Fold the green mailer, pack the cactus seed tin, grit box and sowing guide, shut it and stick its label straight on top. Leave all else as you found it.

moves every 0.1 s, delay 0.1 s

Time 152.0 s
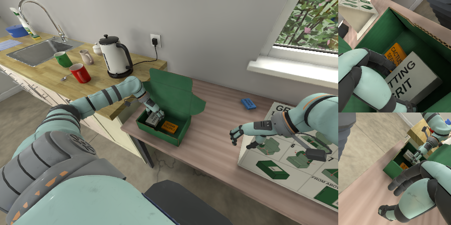C550 R558595293496599490410501544028t512519604i518560605m503560605e619568230 L477630352501600500410501544054t513497604i518430606m503430605e407580313 E534546

L501506498
L501500498t500492500i499505499
Lt500497500i500502500m500501500
Lt500501500i500499500m500499500
Lt500501500i500498500m500498500
Lt500501500i500498500m500498500
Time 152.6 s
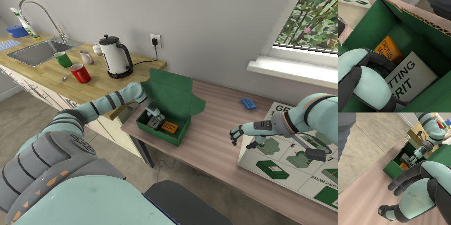C550 R558595293496599490410501544028t512519604i518560605m503560605e619568230 L477638352500600500410500544058t513499604i518429606m503429605e408583312 E534546

Lt500502500i500497500m500497500
Lt500505500i500493500m500493500
Lt500508500i500490500m500489500
Lt500505500
Lt500501500i500495500
Lt500498500m501499500
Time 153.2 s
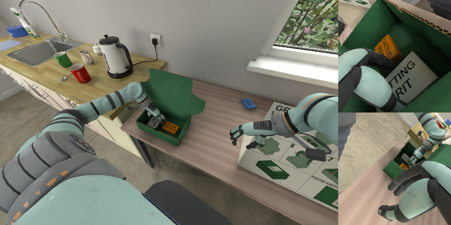C550 R558595293496599490410501544028t512519604i518560605m503560605e619568230 L477638352500600500410500544076t513506604i518418606m503418605e408583312 E534546

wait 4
L499498499
hold
L500498499
hold
hold
R503497497500501500500t501498500i500502500m500502500 L500489498
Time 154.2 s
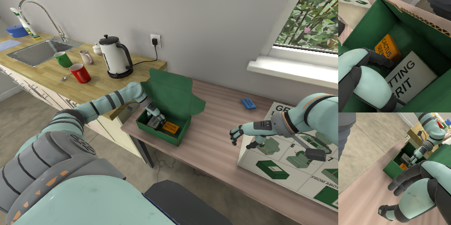C550 R558595293496599490410501544028t512519604i518560605m503560605e619568230 L477638352500600500410500544075t513504604i518417606m504417605e408583312 E534546

R505496495501502500500 L499477496
R508495493501503499500t500492500i500508500m500507500 L498465494
R511493491501505499500t500498500i500502500m500502500 L498457493
R514491489501506500500t500494500i500506500m500506500 L502455491499499500500
R517490487501506499500t500498500i500501500m501501500 L508458488499498500500
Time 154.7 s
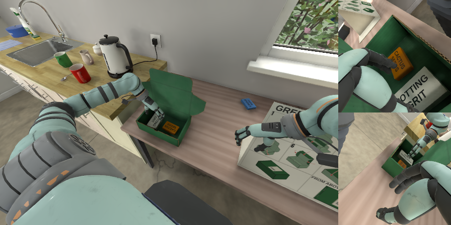C550 R562592291496600492413501550038t513514604i518565606m503565606e622567226 L476622350500600501410500544075t513504604i518417606m504417605e404574313 E534546

R521489486501508499500t500493500i500507500m501507500 L519467483500495500500
R525487484502510499500t500498500i500501500m500501500 L528476479500493500500
R530483480502512498500t500494500i500506500m500506500 L527485480499494500500
R534481476502514498500t500498500i500502500m500502500 L521491485499496499500
R536480475503515498500t500493500i500507500m500507500 L511495492500498499500
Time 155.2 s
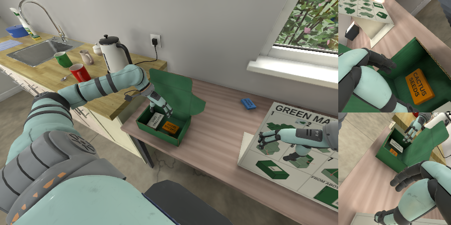C550 R575585282497600496424501565050t512508605i518571606m503571606e627560210 L487609341499600500406499535075t513504604i518417606m504417605e403566316 E534546

R536480475503514498500t500489500i500511500m500511500
R529483479502512498500t500485499i500513500m500515500e499483464
R520487486501509499500t500487498i500510499m500513499 L499499499
R511493493i500507498
Ri500504499
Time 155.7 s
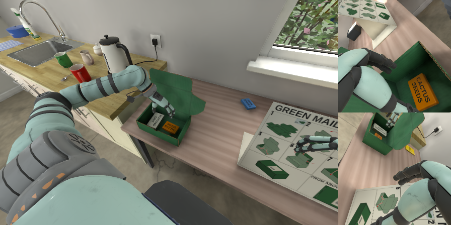C550 R591577273500600501440499580081t512492604i518586605m503588605e629550188 L489608340500600500406500534075t513504604i518417606m504417605e404567317 E534546

hold
hold
hold
hold
hold
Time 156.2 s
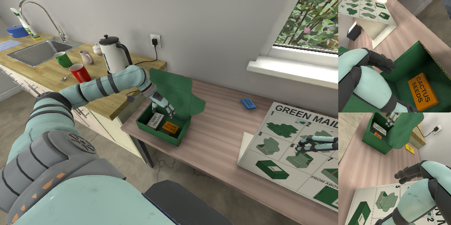C550 R591577272500600500440500580081t512490603i518589604m503589605e628549187 L489608340500600500406500534075t513504604i518417606m504417605e404566317 E534546

R499499499 L499499499
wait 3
B500500501
B500500504
B501500511
B502501519
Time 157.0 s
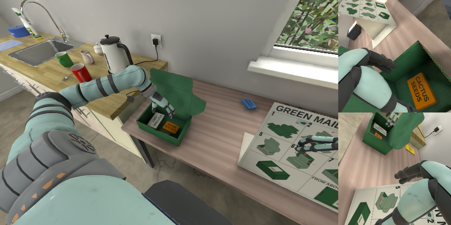C550 R591577272500600500440500580081t512490603i518589604m503589605e628549187 L489608340500600500406500534075t513504604i518417606m504417605e404566317 E534546

B503502526
B503502533
B504502541
B505502547
B506502553
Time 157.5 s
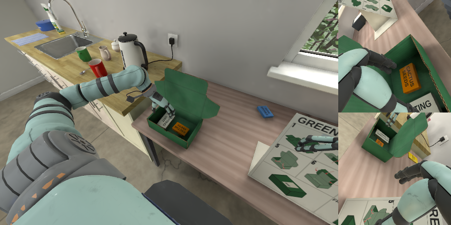C550 R591577272500600500440500580081t512490603i518589604m503589605e628549185 L489608340500600500406500534075t513504604i518417606m504417605e405567318 E534546

B506503559
B506503564
B506504569
B507504573
B508504576
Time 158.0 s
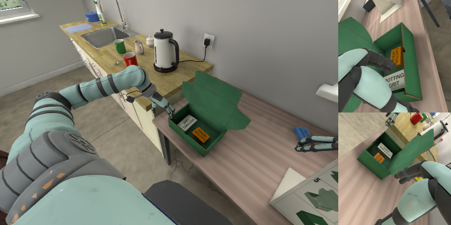C550 R591577272500600500440500580081t512490603i518589604m503589605e627549183 L489608340500600500406500534075t513504604i518417606m504417605e406566319 E534546

B508504579
R500499499500501500500 B508504581
B508504582
B508504582
B508504582
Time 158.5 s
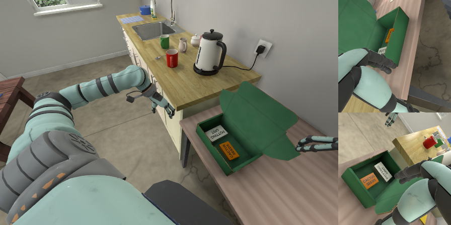C550 R591577272500600500441500581081t512490603i518589604m503589605e628549187 L489608340500600500406500534075t513504604i518417606m504417605e403566317 E534546

B508504581
B508504579
B507504577
B507504573
B507504570
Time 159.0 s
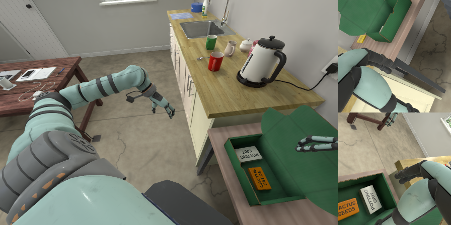C550 R591577272500600500441500581081t512490603i518589604m503589605e627549183 L489608340500600500406500534075t513504604i518417606m504417605e406566319 E534546

B507503565
B506503560
B505503554
B504502548
B504502542
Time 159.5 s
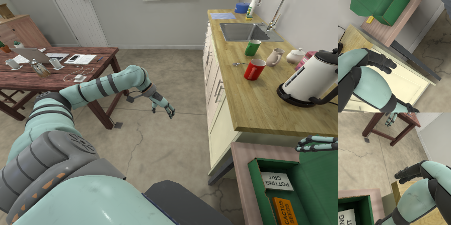C550 R591577272500600500441500581081t512490603i518589604m503589605e628549184 L489608340500600500406500534075t513504604i518417606m504417605e405566318 E534546

B504502535
B503501528
B502501520
B501501512
hold
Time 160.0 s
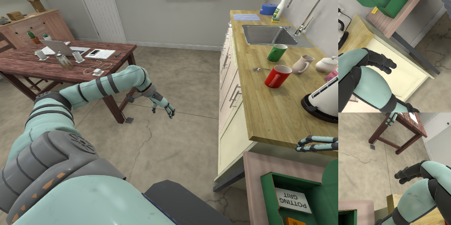C550 R591577272500600500441500581081t512490603i518589604m503589605e628549186 L489608340500600500406500534075t513504604i518417606m504417605e404566317 E534546

hold
hold
hold
hold
hold
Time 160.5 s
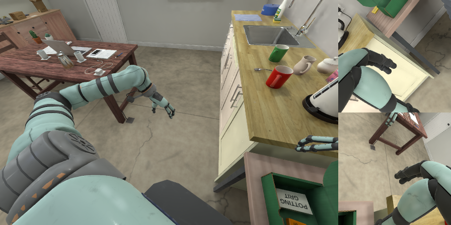C550 R591577272500600500441500581081t512490603i518589604m503589605e628549187 L489608340500600500406500534075t513504604i518417606m504417605e404566317 E534546

hold
hold
E498500
E485498
E461495
E430490
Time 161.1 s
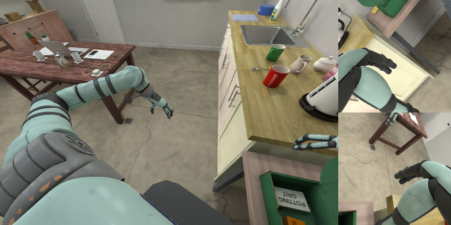C550 R590577275500600500438500579081t512490603i518589604m503589605e630549191 L485608339500600500405500531075t513504604i518417606m504417605e401567314 E532546

E399486
E373482
E355480
E347479
E347479
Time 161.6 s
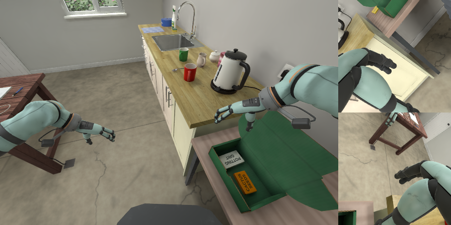C546 R547579316500600500404500529081t512490603i518589604m503589605e628551270 L424610308500600500404500471075t513504604i518417606m504417605e370568239 E497541

E358480
E378483
E405487
E439491
hold
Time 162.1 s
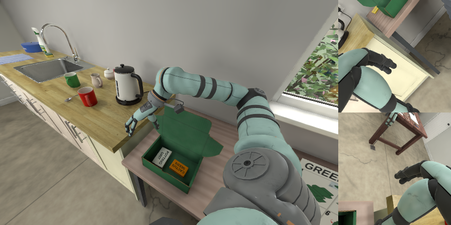C540 R484581323500600500406500465081t512490603i518589604m503589605e576553336 L391612244500600500441500419075t513504604i518417606m504417605e389570155 E459536

hold
hold
hold
hold
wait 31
R494498508501502499500
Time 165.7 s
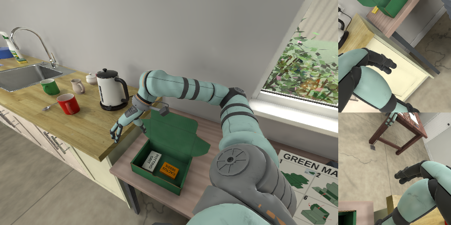C538 R473582321500600500411500455081t512490603i518589604m503589605e563554343 L389613231500600500451500413075t513504604i518417606m504417605e398571143 E453535

R486497519501504497500
R480497532501506495500
R477498542503508494500
R482499548504510494500
R491501550504511496500
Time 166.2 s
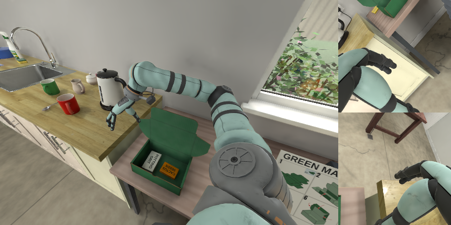C538 R465582334507600501407507463081t512490603i518589604m503589605e553554346 L389613231500600500451500413075t513504604i518417606m504417605e398571143 E453535

R501504551505512497500
R509507551506512497500
R517510549506512498500
R521512547506512499500
R525514545506512500500
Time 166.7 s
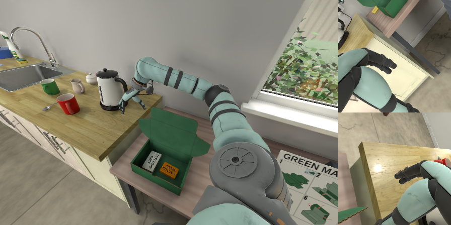C538 R467586364515599507402516487081t512490603i518589604m503589605e550554346 L389613231500600500451500413075t513504604i518417606m504417605e398571143 E453535

R528516543506512501500
R531518540506512501500
R532519538505512501500
R533521536505511502500
R533523534506511502500
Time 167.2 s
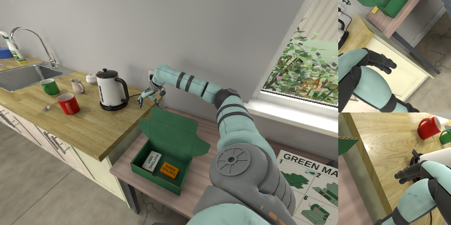C538 R482596387516598512402515510081t512490603i518589604m503589605e559556344 L389613231500600500451500413075t513504604i518417606m504417605e398571143 E453535

R534525531506511502500
R533527530506510502500
R532530528506510503500
R530533525506510503500
R528537522505510503500
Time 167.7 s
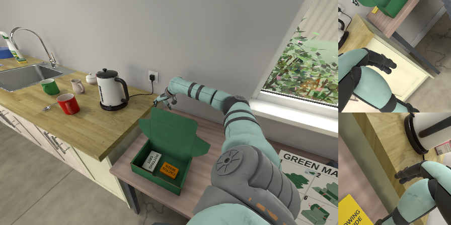C538 R498610403514597518405508529081t512490603i518589604m503589605e568561341 L389613231500600500451500413075t513504604i518417606m504417605e398571143 E453535

R524538519505509503500
R517533514505507503500
R511525508504505502500
R505513503
R501503500501501501500
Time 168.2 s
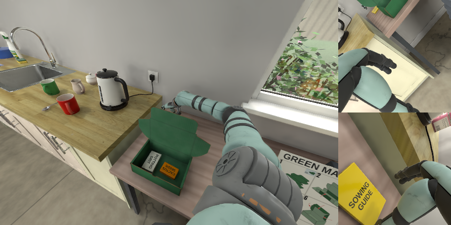C538 R510630413512596524410501543081t512490603i518589604m503589605e570570338 L389613231500600500451500413075t513504604i518417606m504417605e398571143 E453535

hold
hold
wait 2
R500498499
R499497499
hold
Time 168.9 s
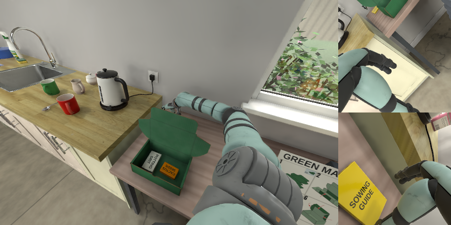C538 R510630413512596525410500544081t512490603i518589604m503589605e570571338 L389613231500600500451500413075t513504604i518417606m504417605e398571143 E453535

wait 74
Rm500498501
Ri498500500m500484498
Ri496500500m500460486
Ri496500500m501453466
Ri497500500m502467462
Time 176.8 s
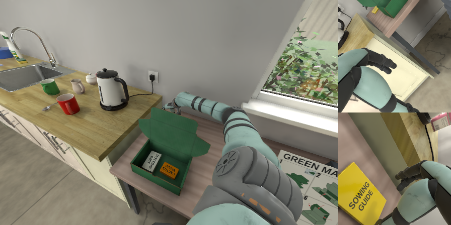C538 R510630413512596525410500544072t512490603i515589604m503559598e570571338 L389613231500600500451500413075t513504604i518417606m504417605e398571143 E453535

Rm501487472
Rm501497488
hold
hold
Rm500500499
R500502498501499501500
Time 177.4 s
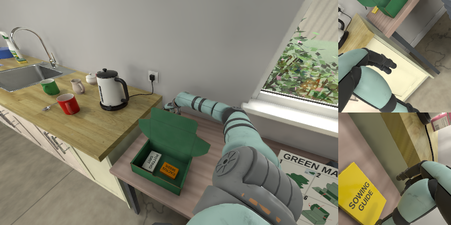C538 R510630413512596525410500544060t512490603i513589604m505537563e570571338 L389613231500600500451500413075t513504604i518417606m504417605e398571143 E453535

R498511496502498504500
R498519494503498507500
R499522495504498507500
R499521496503498505500
R499516497
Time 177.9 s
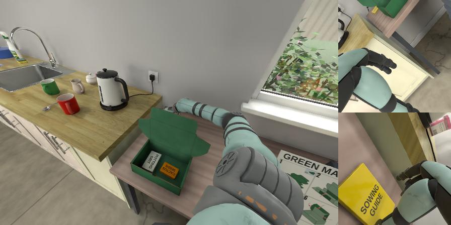C538 R508638412503596529409491541060t512490603i513589604m505537562e571577335 L389613231500600500451500413075t513504604i518417606m504417605e398571143 E453535

R498510499
R495505501
R494502502499501498500
R496503502497502493500
R499504502496503492500
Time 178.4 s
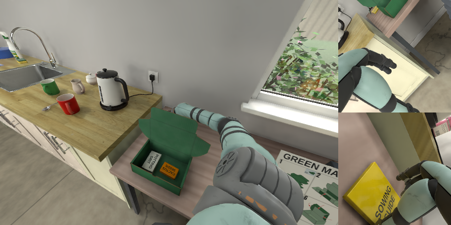C538 R506644412502596529409490540060t512490603i513589604m505537562e567582335 L389613231500600500451500413075t513504604i518417606m504417605e398571143 E453535

R501502501498502495500
hold
R501499499t501500500
Rt501507501i500496501
Rt501511497i500495501
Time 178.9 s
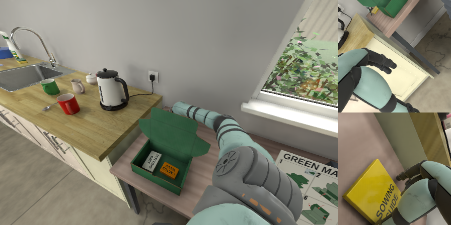C538 R506645413511596525410499543061t512490603i513589604m505537562e564581337 L389613231500600500451500413075t513504604i518417606m504417605e398571143 E453535

R500499499t500511496i499494501
Rt501509495i500493497
Rt500507494i500493496
Rt500506493i500494494
Rt500504500i500496502
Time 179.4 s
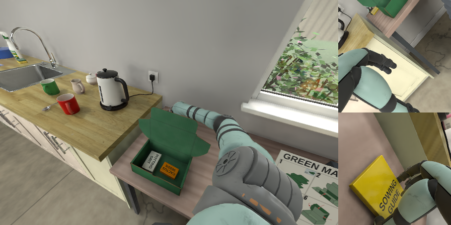C538 R506645413511596526410499543044t513502598i513581602m505537562e564581337 L389613231500600500451500413075t513504604i518417606m504417605e398571143 E453535

Rt500505502i500491505m500500498
Rt500507503i501486505m500500497
Rt500508501
Rt500509499i501487500m500500497
hold
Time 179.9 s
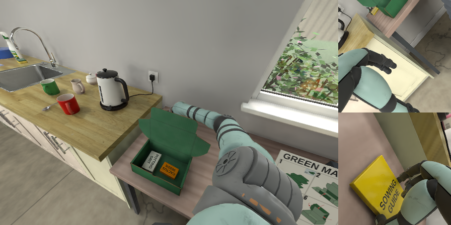C538 R506645413510596526410498543042t513504598i512581604m505537560e564581337 L389613231500600500451500413075t513504604i518417606m504417605e398571143 E453535

Rt500507498m500500497
hold
hold
R501499499501500502500t500506499i501481501m500500498
R501500499502499503500t499511498i501476500m500500498
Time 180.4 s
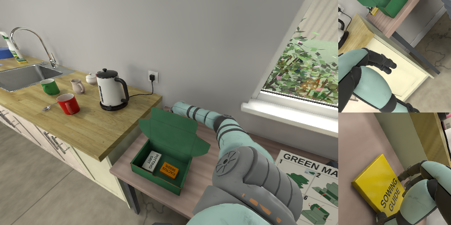C538 R506645413511596526410499543040t513507598i513583603m505537556e564581337 L389613231500600500451500413075t513504604i518417606m504417605e398571143 E453535

Ri501475500m500500498
R501499499500500501500t499512498i501476500m500501498
Rt500512498i502477501
hold
hold
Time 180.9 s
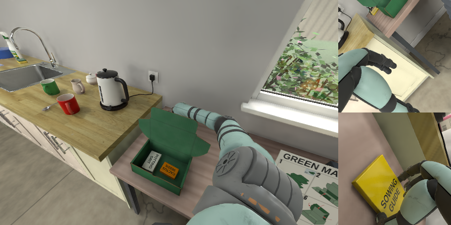C538 R506645413507596527410495542041t513507598i512583603m505538553e564582336 L389613231500600500451500413075t513504604i518417606m504417605e398571143 E453535

R501500499501499502500t501517497i502469499
R501501500502498504500t501518497i502467498
Rt501519496
R501502500i501469498
hold
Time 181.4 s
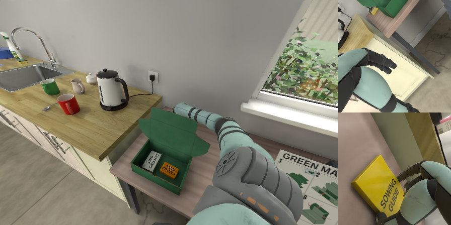C538 R506645413504596529409491541040t513507598i513582604m505538553e565583336 L389613231500600500451500413075t513504604i518417606m504417605e398571144 E453535

hold
R501503501499501498500t501517496i502470498
R500503501498502497500t500516496i502471499
R500503501499501498500
Rt500514496i502472499
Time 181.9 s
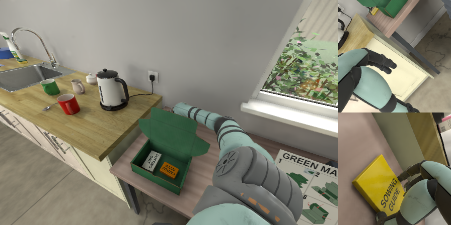C538 R506645414507596527409495542040t513508599i513583603m505538553e564582337 L389613231500600500451500413075t513504604i518417606m504417605e398571144 E453535

hold
R501502500500500500500t500513496i502472500
hold
Rt500512496
Rt500515495i502466498
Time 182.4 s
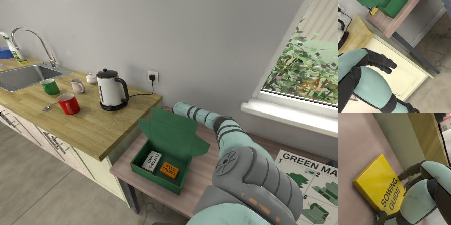C538 R506645413508596527409496542039t513509600i513584603m505538553e564582337 L389613231500600500451500413075t513504604i518417606m504417605e398571144 E453535

R501501500t500517494i502463497
R501499500t501518494i502464498
hold
hold
hold
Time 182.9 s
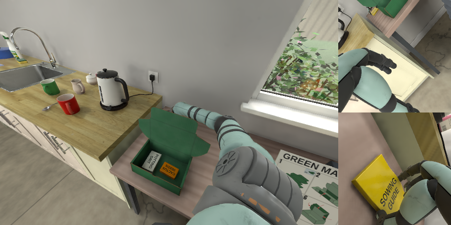C538 R506645413508596527409495542038t514510600i512585603m505538553e564581337 L389613231500600500451500413075t513504604i518417606m504417605e398571143 E453535

hold
hold
hold
R500501500t499513494i503466498
R500499501t499509495i503470500
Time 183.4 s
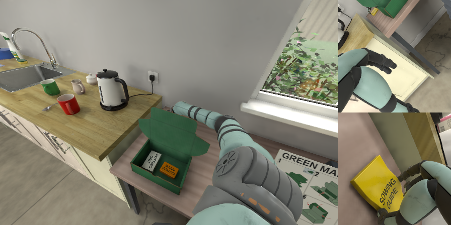C538 R506643414507596528409495542035t513513600i512584603m505538553e564581337 L389613232500600500451500413075t513504604i518417606m504417605e397571144 E453535

R500501501t501507496i502477501
R501503501t501501497i502485501
R501504501t501496498i502493501m500500501
R501503500t500495499i501495501m500499502
R502500499i501495501m500499503
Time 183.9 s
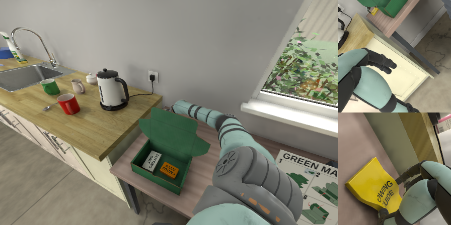C538 R506642413507596527409495542035t513511598i512579604m505538554e565580337 L389613231500600500451500413075t513504604i518417606m504417605e398571143 E453535

R502497499m500499503
Ri500495500
R501497499t500502499i500496500
hold
hold
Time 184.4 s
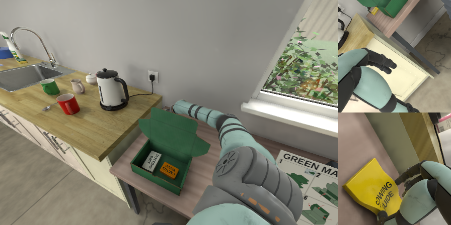C538 R506642413508596527409495542035t513509598i512577604m505537557e566579337 L389613231500600500451500413075t513504604i518417606m504417605e398571143 E453535

R500495499
R500491499
R501486499t500499500i501496501
R501482499t500501500i501496500
R500481499t500495498i500504496m500500506
